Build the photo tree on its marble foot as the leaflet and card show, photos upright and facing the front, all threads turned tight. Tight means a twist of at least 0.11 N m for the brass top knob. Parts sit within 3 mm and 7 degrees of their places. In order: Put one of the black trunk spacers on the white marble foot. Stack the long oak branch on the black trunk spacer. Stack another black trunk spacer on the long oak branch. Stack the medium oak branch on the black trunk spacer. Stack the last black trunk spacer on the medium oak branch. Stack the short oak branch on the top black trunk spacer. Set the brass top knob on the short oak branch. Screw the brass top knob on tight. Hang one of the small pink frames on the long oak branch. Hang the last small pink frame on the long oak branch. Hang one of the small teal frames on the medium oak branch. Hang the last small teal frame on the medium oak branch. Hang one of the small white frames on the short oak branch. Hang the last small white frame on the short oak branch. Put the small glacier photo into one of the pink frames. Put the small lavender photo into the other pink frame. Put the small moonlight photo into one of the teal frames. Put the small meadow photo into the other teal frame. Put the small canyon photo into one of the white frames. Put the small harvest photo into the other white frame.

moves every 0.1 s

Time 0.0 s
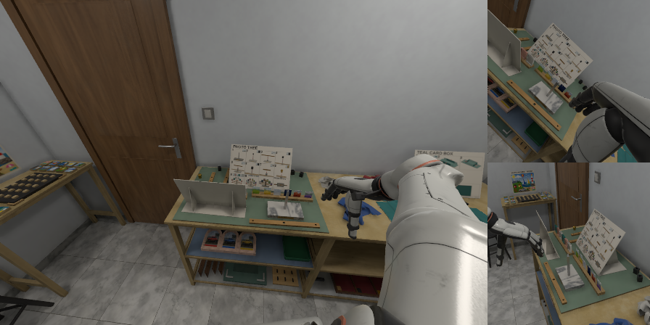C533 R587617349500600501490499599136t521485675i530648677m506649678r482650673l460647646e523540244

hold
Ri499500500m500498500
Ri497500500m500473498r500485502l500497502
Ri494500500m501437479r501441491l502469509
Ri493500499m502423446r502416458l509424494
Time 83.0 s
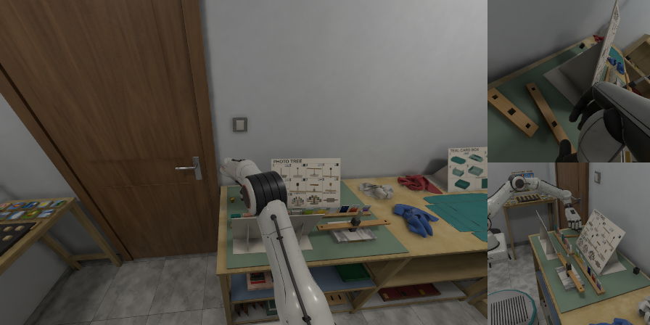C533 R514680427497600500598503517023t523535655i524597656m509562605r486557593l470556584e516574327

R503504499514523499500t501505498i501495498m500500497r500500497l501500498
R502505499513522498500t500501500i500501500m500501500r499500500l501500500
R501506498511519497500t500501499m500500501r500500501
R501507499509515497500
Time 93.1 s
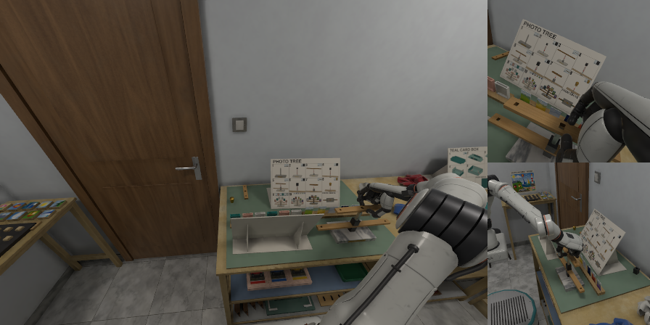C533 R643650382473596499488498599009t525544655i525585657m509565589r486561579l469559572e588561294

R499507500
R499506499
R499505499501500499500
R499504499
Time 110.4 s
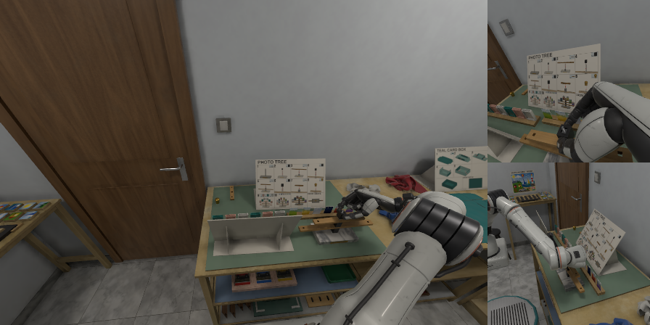C533 R619653380427567488484500599009t522545676i522587678m510564589r485561580l469560572e597574300

R499510499
hold
R499501499500500499500
hold
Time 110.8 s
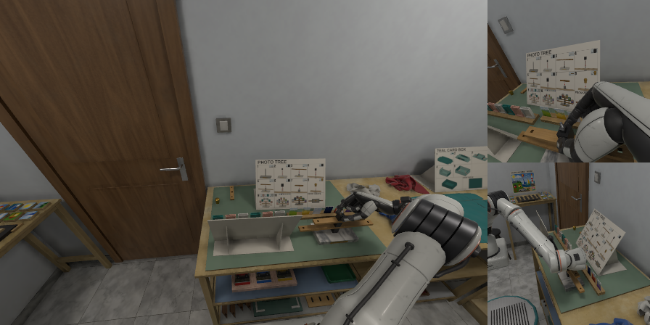C533 R619656380427567488484500599009t522545676i522587678m510564589r485561580l469560572e598574300

hold
R499500499t502511497i502490497
Rt499500500i500499500
Rt500499500i500501500
R499499499t500499500i500501500
R501496499t500498500i500502500
R503492500t500498500i500502500
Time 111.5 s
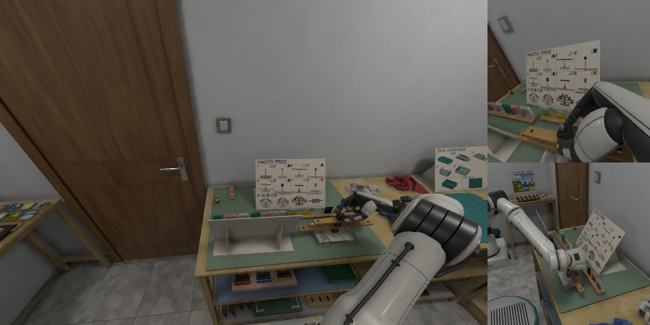C533 R619655380427567488484500599013t522543676i522589678m510564589r485561580l469560572e598574300

R506488500t500492500i499508500m500497504r500497504l501497503
R506486500t499494500m500499505r501495505l500498504
R504490500m499499511r500498508l501497508
Rt500499500i500502500m499501507r500499506l501499505
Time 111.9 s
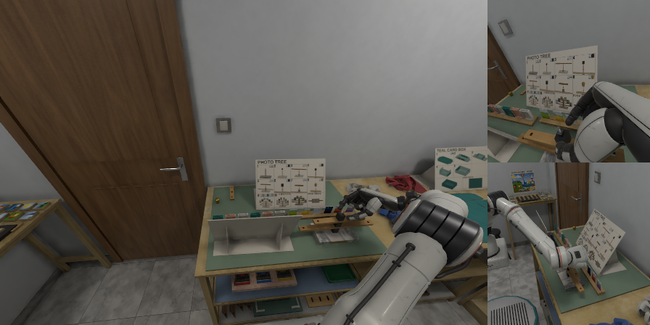C533 R622651380427568488484500599022t521536676i521597678m509562595r486557585l469557577e598575300

Rt500499500m500500504r500499505
Rm500500503r500500503l501500502
R499498499m500500503r500500503l500500502
R501495500m500500503r500500503l500500502
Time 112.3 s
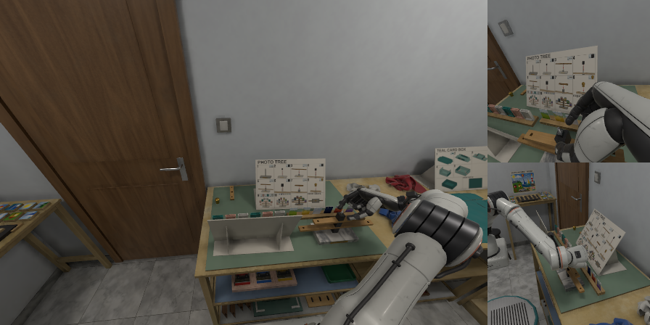C533 R622651380427567488484500599023t521535676i522598678m509562601r486557591l469556581e598575300

R502493500m500500503r500500503l500500503
R502495499m500500503r500501502
R500497499m500500503
Rl501499501
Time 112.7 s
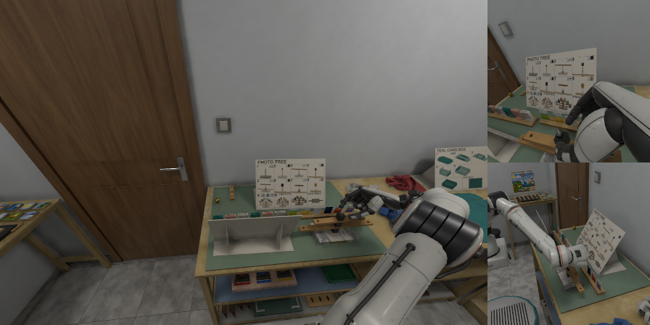C533 R623649380427567488484500599023t521535676i522598678m509562605r486557594l469556584e598575300

hold
hold
Rt500494501i499507501
Rt500479503i499523503
Rt500462501i500540500
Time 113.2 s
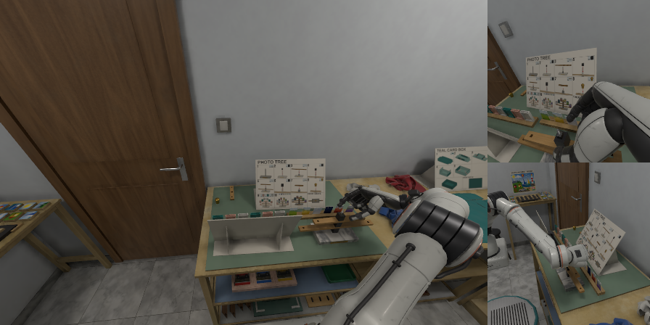C533 R623649380427567488484500599045t521522679i521614681m509562605r486557594l470555585e598575300

Rt500459498i500540497
Ri501526495
Rt500485497
hold
